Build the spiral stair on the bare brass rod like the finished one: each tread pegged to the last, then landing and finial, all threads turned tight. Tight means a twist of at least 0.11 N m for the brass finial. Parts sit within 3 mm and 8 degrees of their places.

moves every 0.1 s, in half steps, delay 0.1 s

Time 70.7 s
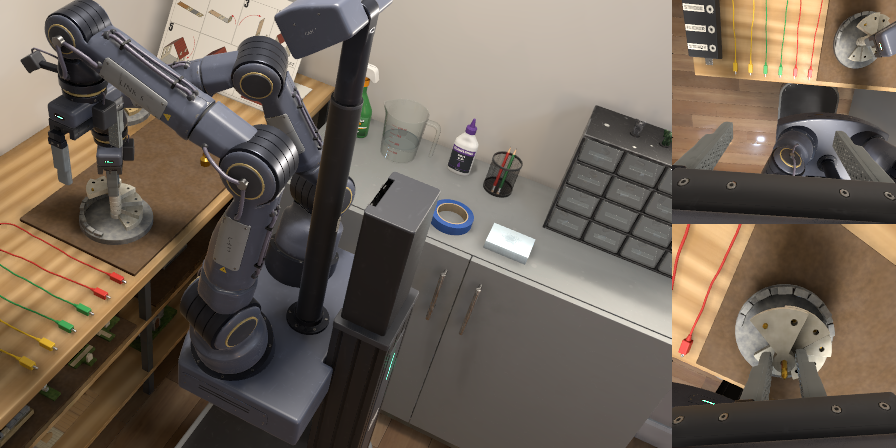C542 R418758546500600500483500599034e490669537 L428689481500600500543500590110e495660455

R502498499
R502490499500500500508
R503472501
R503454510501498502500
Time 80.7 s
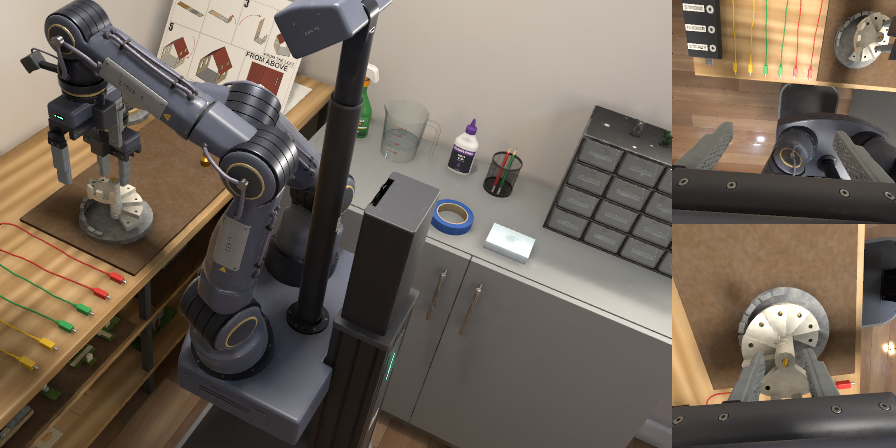C542 R419750549500600500590500456042e489676516 L428689481500600500543500590110e495660455

R540488556500438500500
R543506561500432500500
R545516564500428500500e524470553
R543518561500428500500e521474552
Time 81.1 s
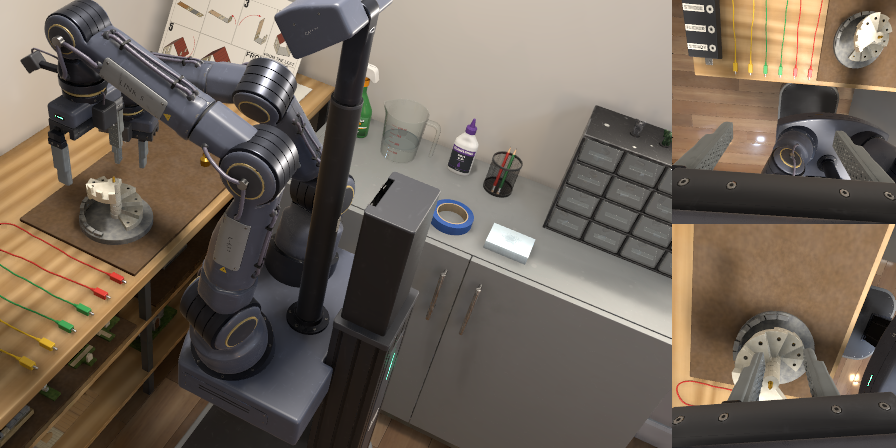C542 R427748560500600500600500500042e495669527 L428689481500600500543500590110e495660455

R544520562500428500500
R545522561500428500500
R545522561500426500500
R542520559500428500500
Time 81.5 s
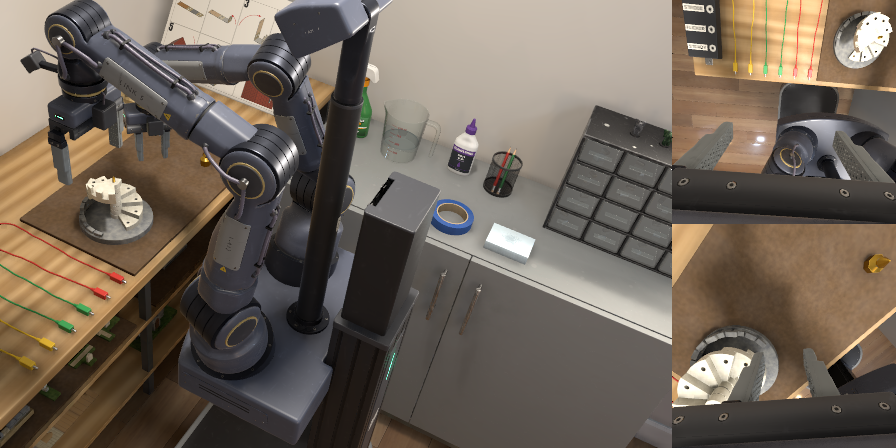C542 R436753573500600500586500551042e500664541 L428689481500600500543500590110e495660455

R543520561502428499500
R543522561502428499500
R543520561500430500500e522496554
R543520561500430500500e523498551
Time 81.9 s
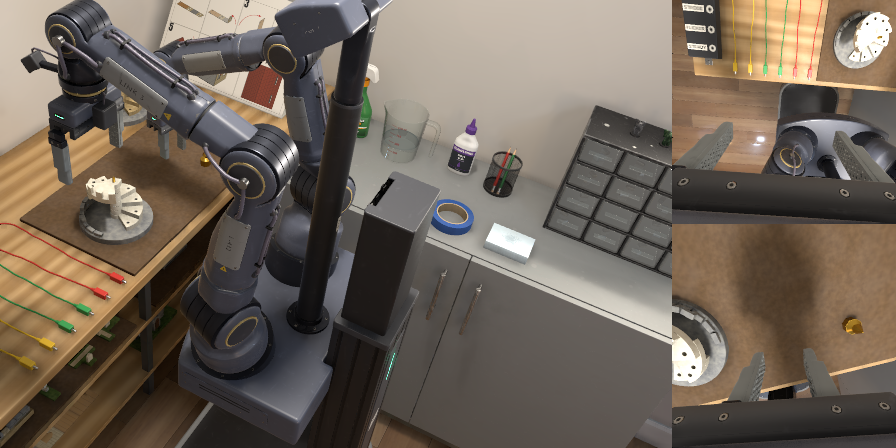C542 R445758586500600500549500587042e506662554 L428689481500600500543500590110e495660455

R543520561500428500500e523498551
R544522560500428500500e520500551
R541520557500432500500e519502544
R537518550500438500500e515504538
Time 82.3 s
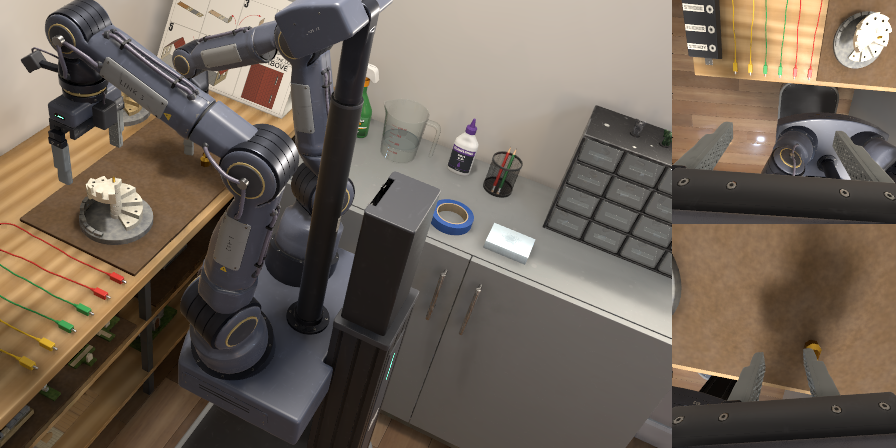C542 R454763599500600500499500600042e510663564 L428689481500600500543500590110e495660455

R528512537500454500500e511502526
R519508524501470502500
R509504511501486502500
R503500501
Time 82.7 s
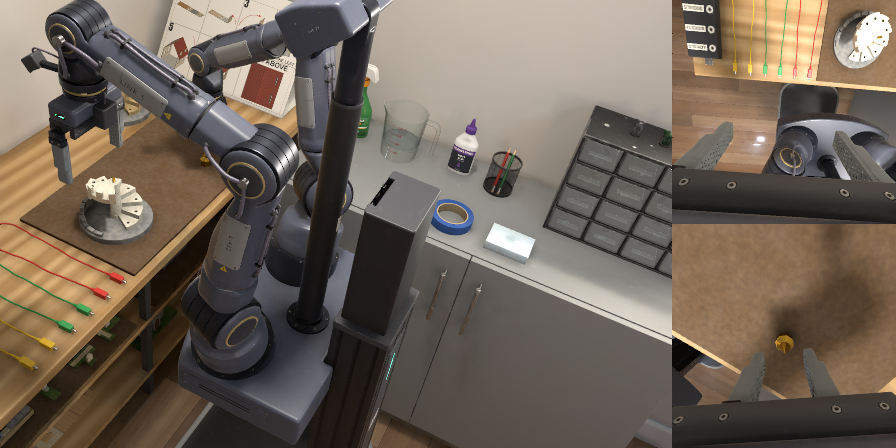C542 R459765606500600500470500595042e512663569 L428689481500600500543500590110e495660455

R502498499502500499500
hold
R502498499
hold
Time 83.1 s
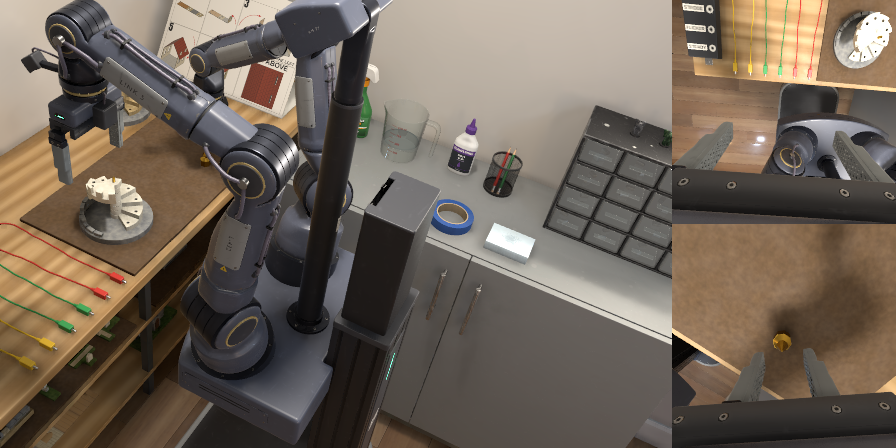C542 R459765606500600500469500595042e512663568 L428689481500600500543500590110e495660455

hold
R501498497
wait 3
R501518497500494500500
R500536496500488500500
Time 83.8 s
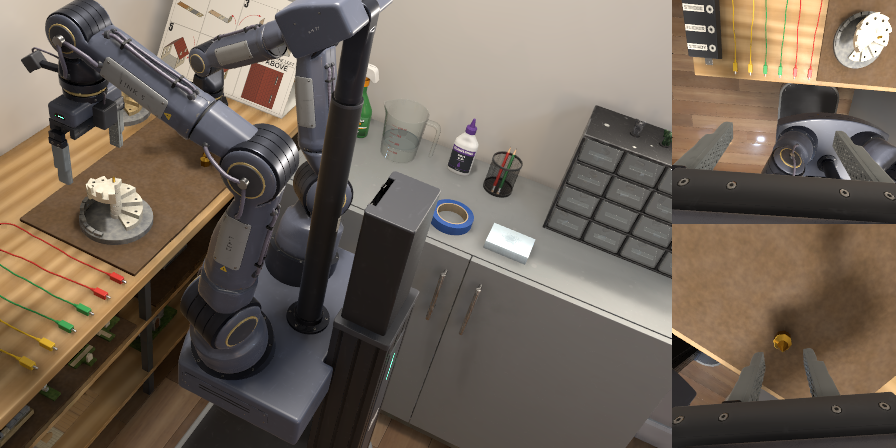C542 R459766606500600500469500595042e511663568 L428689481500600500543500590110e495660455

R501546497500490500500
R502546496498492501500
R502542499
R502536499500500500460
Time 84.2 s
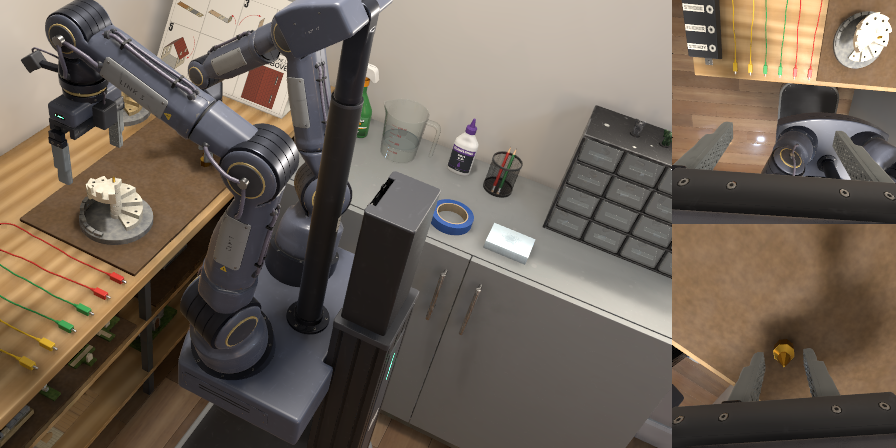C542 R459775606500600500462500593042e504665570 L428689481500600500543500590110e495660455

R502522499500500500460
R501506497500500500460
hold
R502498499
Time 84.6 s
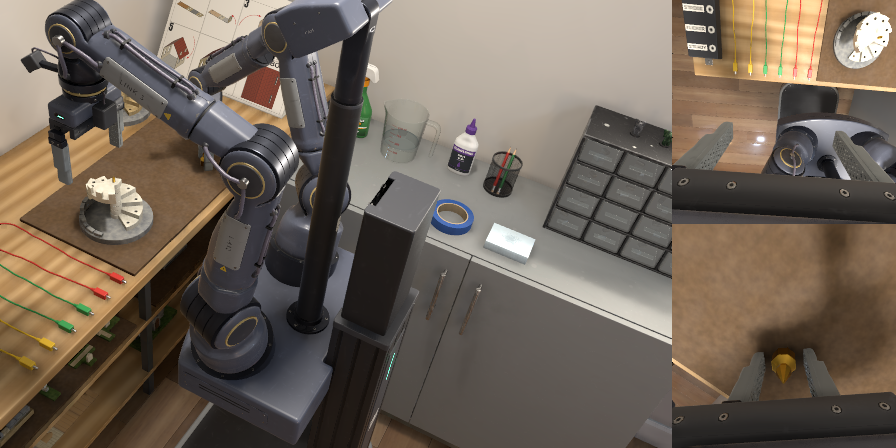C542 R458780606500600500462501593038e502666571 L428689481500600500543500590110e495660455

R502498499501500502469
hold
hold
R502496499500498500500
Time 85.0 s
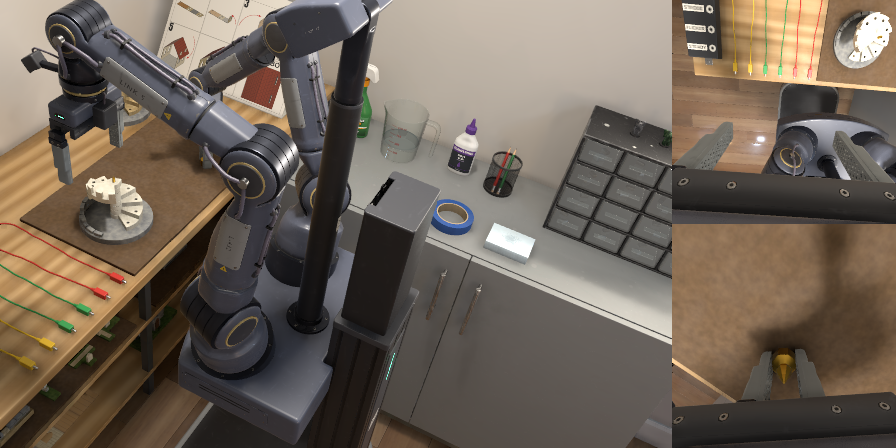C542 R459780606500600500462500593024e502666571 L428689481500600500543500590110e495660455

R502480499500492500500
R502458499500480500500
R502430499500460500500
R502412499500442500500
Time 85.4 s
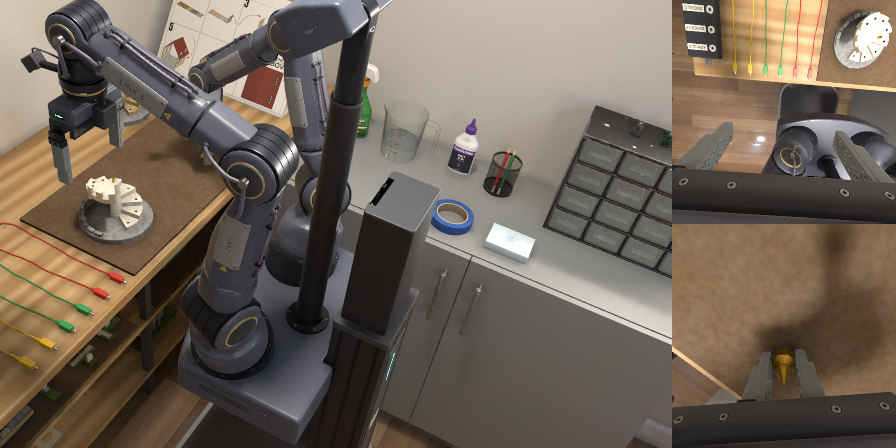C542 R459774606500600500453500588024e509664571 L428689481500600500543500590110e495660455

R499404498500432500500e564490502
R496406493500428500500
R488414479500424500500
R482428466502422499500
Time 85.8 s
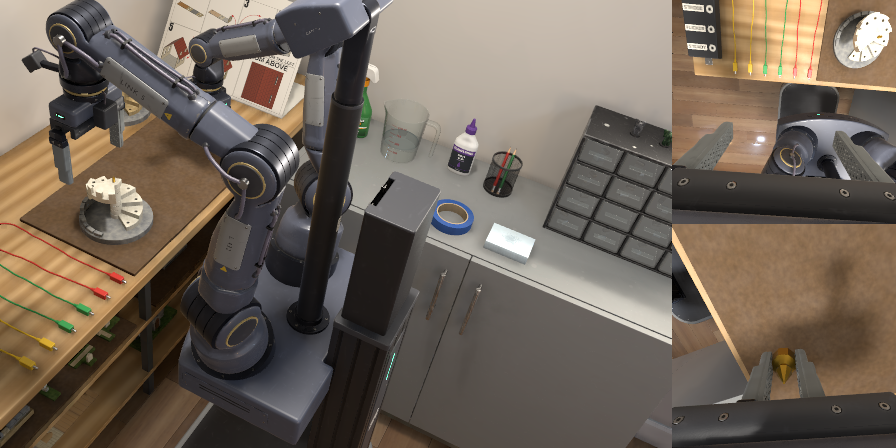C542 R458754605499600500416500554024e522663572 L428689481500600500543500590110e495660455

R472448452502422499500
R461464437500422500500
R452480426500424500500
R445492414500422500500
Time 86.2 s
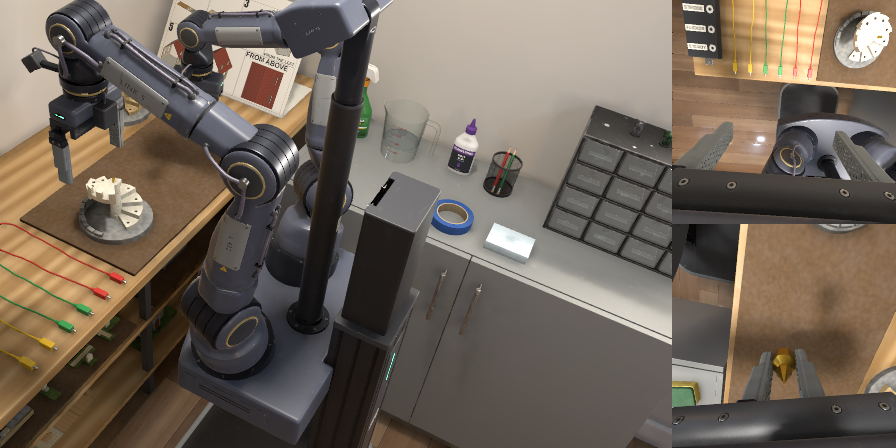C542 R451744594500600500400500500024e521662571 L428689481500600500543500590110e495660455

R442498409500422500500
R442498409498424501500e451500476
R443498411498424501500
R441498407500422500500
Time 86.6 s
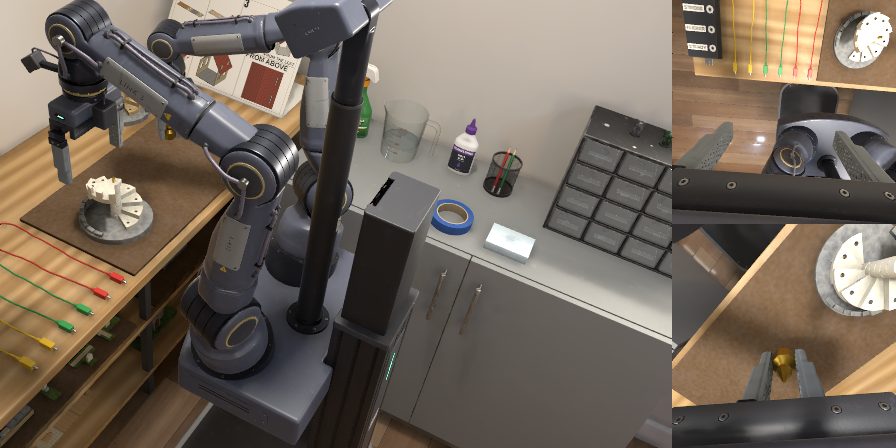C542 R438744576500600500416500446024e511663566 L428689481500600500543500590110e495660455

R442500409500424500500
R442500409498424501500
R446502416498428501500
R454504425498434501500
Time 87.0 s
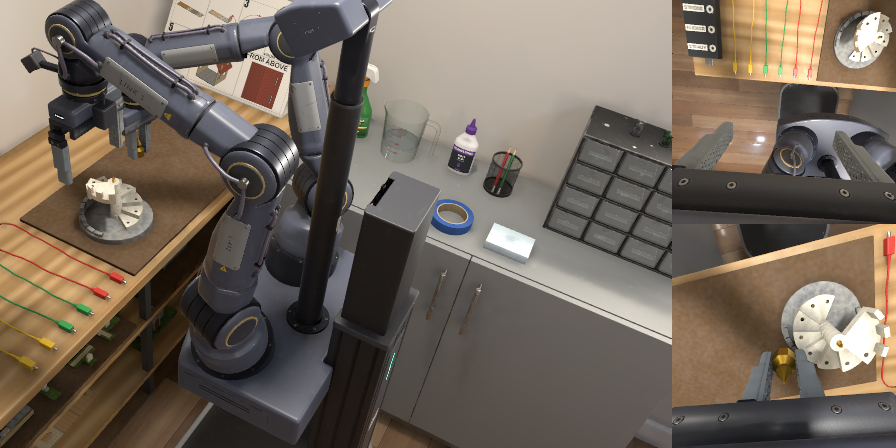C542 R425744556500600500457500410024e499665562 L428689481500600500543500590110e495660455

R467510448498450501500e463514480
R480514466499464503500
R490510483501480502500
R500502496
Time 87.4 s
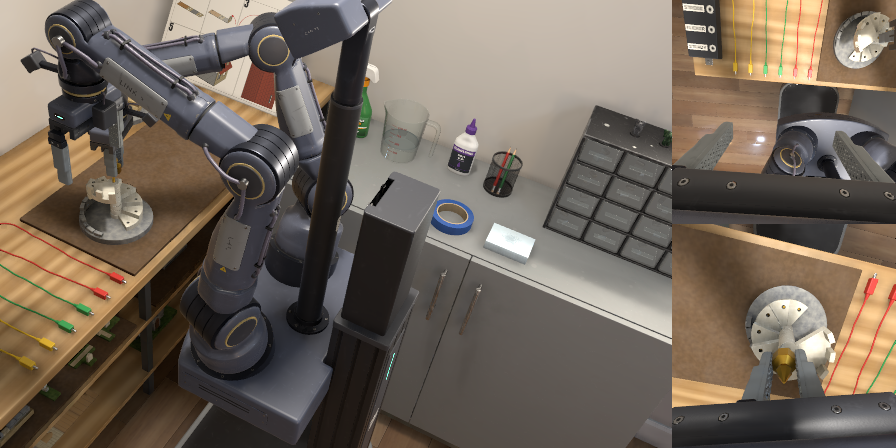C542 R418747546500600500490500400024e493667559 L428689481500600500543500590110e495660455

hold
hold
hold
hold
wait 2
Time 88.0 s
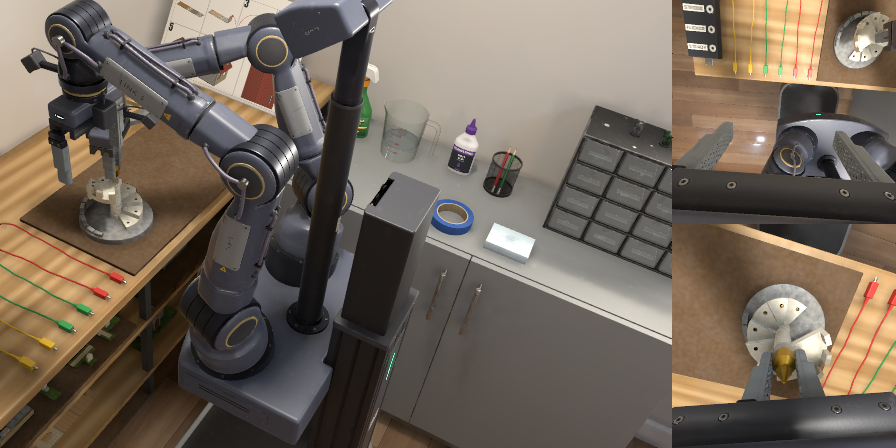C542 R418747546500600500491500400024e493667559 L428689481500600500543500590110e495660455

hold
R501502502
R502506503
R502508503
R501508502
R503508501
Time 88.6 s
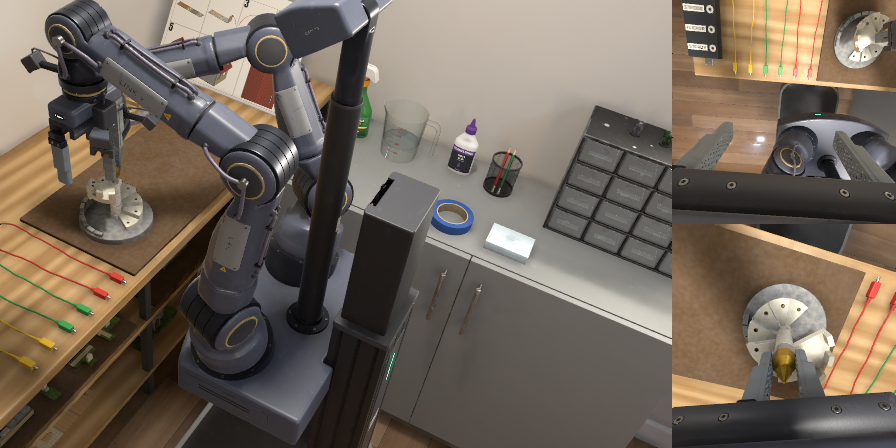C542 R418748547500600500491500400024e492668559 L428689481500600500543500590110e495660455

R503508501
R503508501
R503510501
R501512502
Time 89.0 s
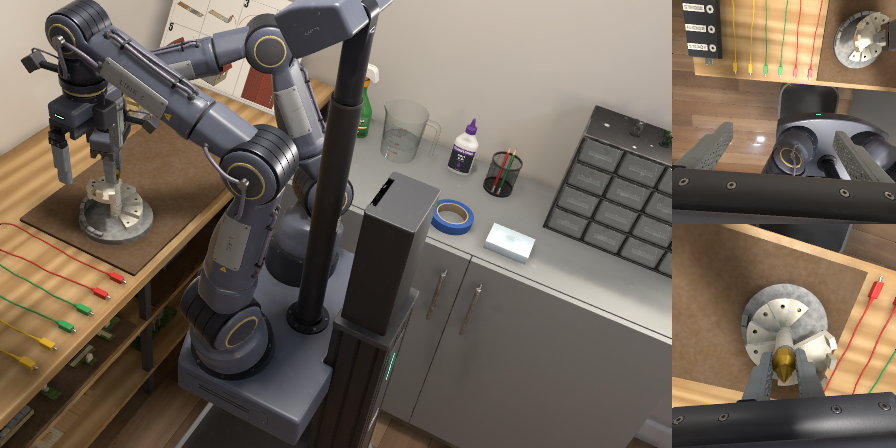C542 R418750547500600500491500400024e492668559 L428689481500600500543500590110e495660455

R501510502
R503498501
hold
hold
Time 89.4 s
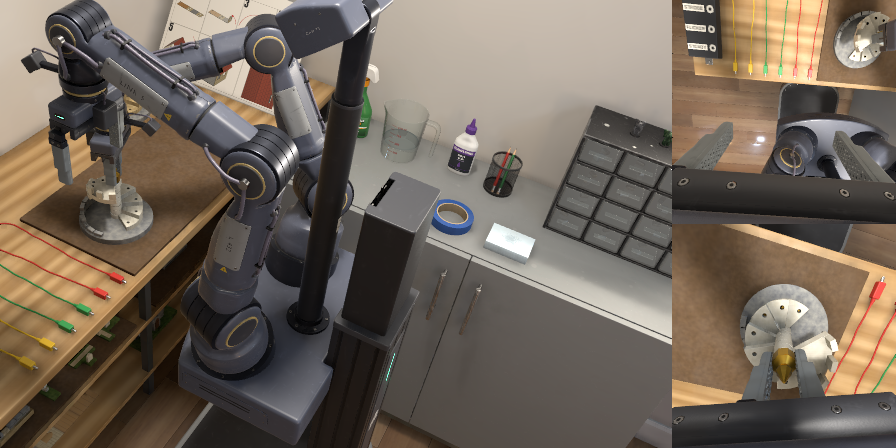C542 R418751547500600500491500400024e492668559 L428689481500600500543500590110e495660455

hold
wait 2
R501498502500528500500
R501500502500560500500
R501500502500588500500
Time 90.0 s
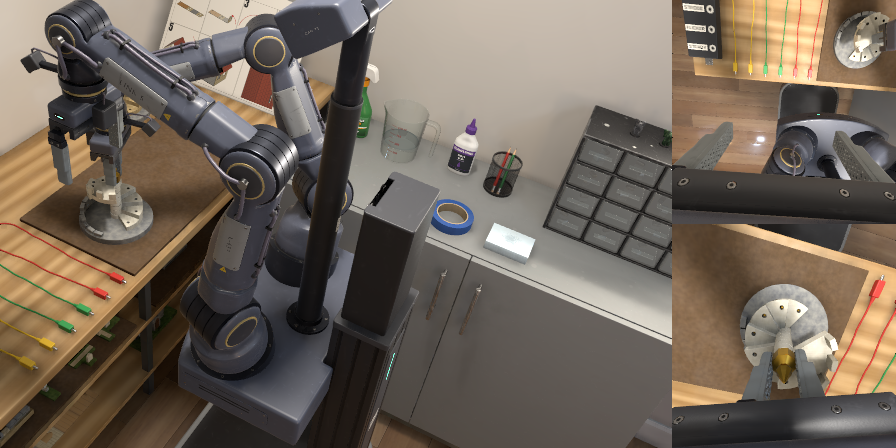C542 R418751547500600500478500402024e492668558 L428689481500600500543500590110e495660455

R501500502500606500500
R501500502500614500500e502498464
R501500502500616500500
R501500502500614500500
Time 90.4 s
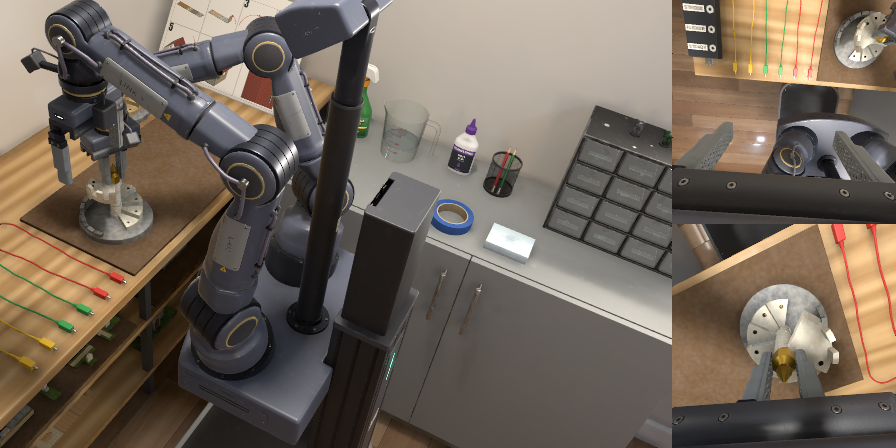C542 R418751546500600500417500444024e492667551 L428689481500600500543500590110e495660455

R501500502500616500500
R502500503500614500500e500500461
R502500503500616500500
R501500502500614500500
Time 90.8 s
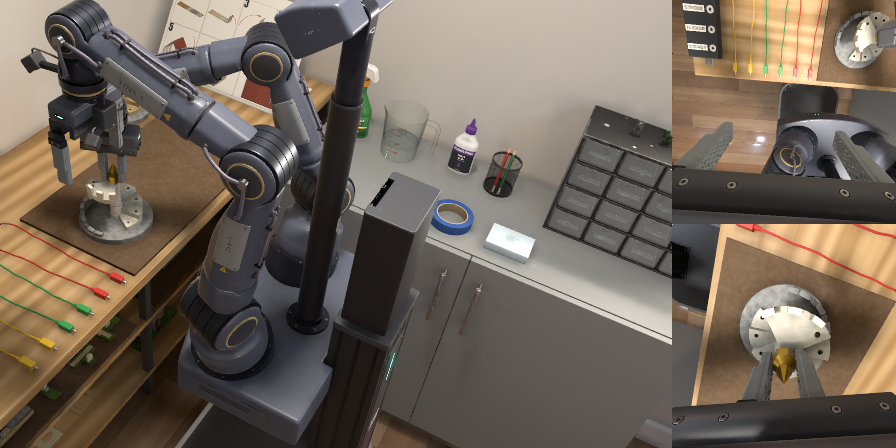C542 R418751546500600500403500524024e492667544 L428689481500600500543500590110e495660455

R502500503500614500500
R502500503500614500500e497508455
R504500502500614500500
R503500501500614500500
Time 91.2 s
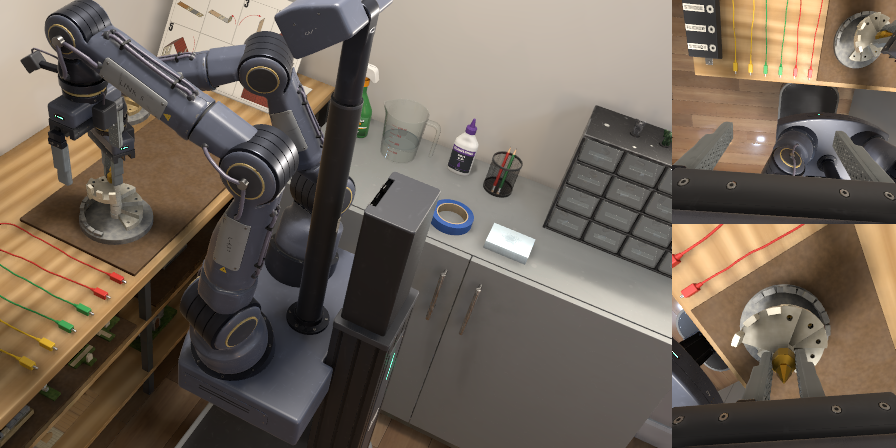C542 R418751547500600500452500588024e492669536 L428689481500600500543500590110e495660455

R504500502500614500500
R504500502500616500500e492516451
R503500501500616500500
R503500501500616500500
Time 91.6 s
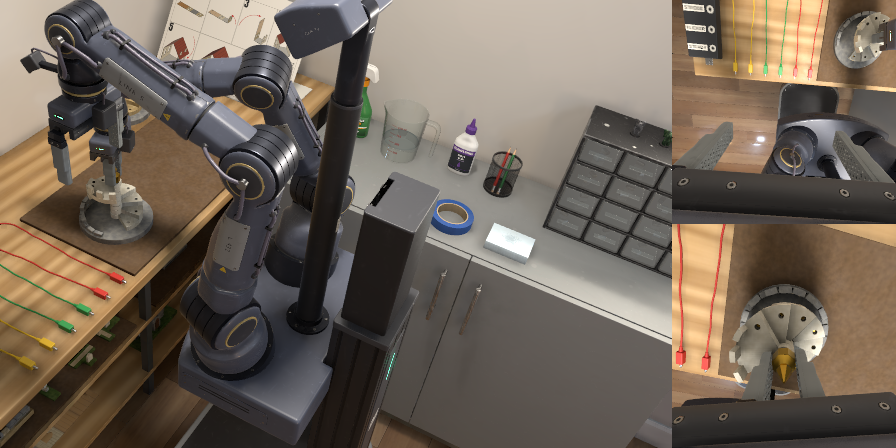C542 R418751547500600500532500595024e491671526 L428689481500600500543500590110e495660455

R503500501500614500500
R503500501500614500500e488526452
R503500501500610500500
R503500501500584500500
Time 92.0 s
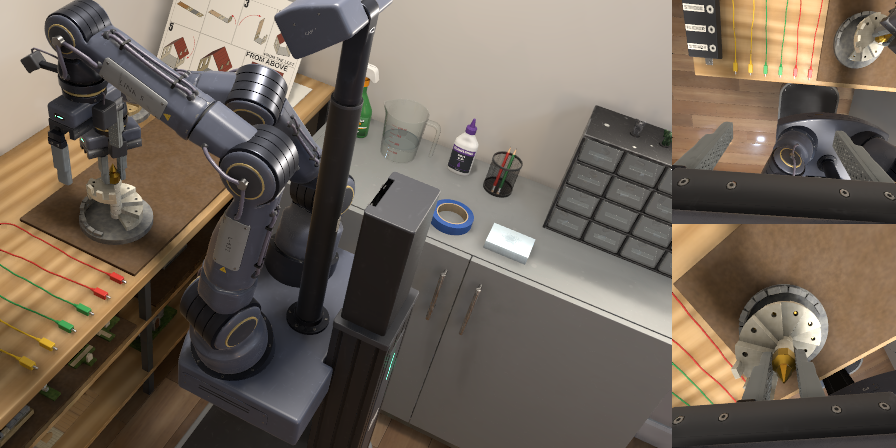C542 R418751547500600500592500540024e489676517 L428689481500600500543500590110e495660455

R503500501500556500500
R503500501500540500500
R503500501500538500500
R503500501500538500500e493514483
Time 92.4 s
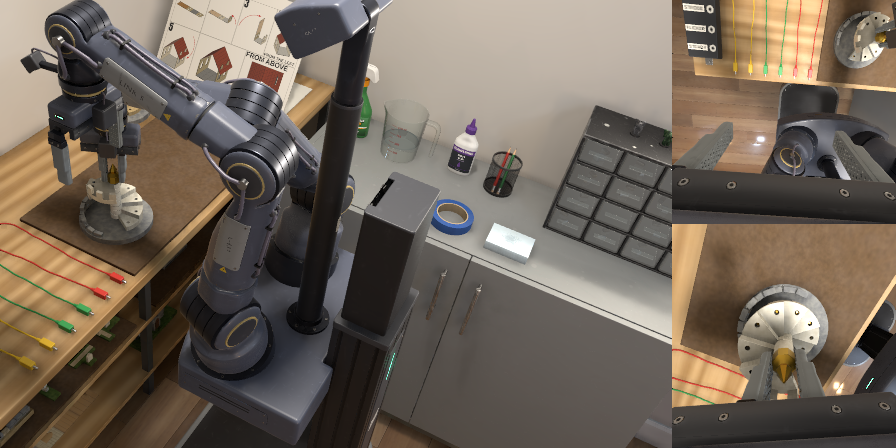C542 R418751547500600500600500499024e488678514 L428689481500600500543500590110e495660455

R503500501500542500500
R503500501500568500500
R503500501500594500500
R503500501500592500500e486530469
